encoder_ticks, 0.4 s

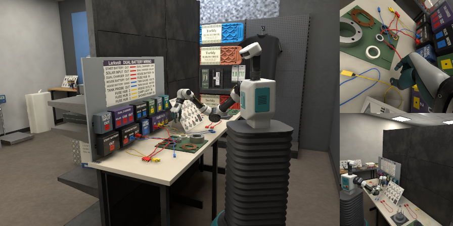R joints 31 35 108 58 -106 -28, 489 -325 971, -4 -12 -99, 66 74 -11, 15, tips 15 26 124, 15 68 125, 6 44 74, -10 40 66, -21 39 60. Torso joints 335. Base. Camera 627 1579 1453, -4 -98 -21, -100 5 -2
2404,2442,3281,2711,847,1733,15,15,26,124,15,68,125,6,44,74,-10,40,66,-21,39,60,335,0,0,2048

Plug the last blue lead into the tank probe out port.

2400,2457,3282,2744,850,1770,15,15,27,124,15,68,125,6,44,74,-10,40,66,-21,39,60,335,0,0,2048
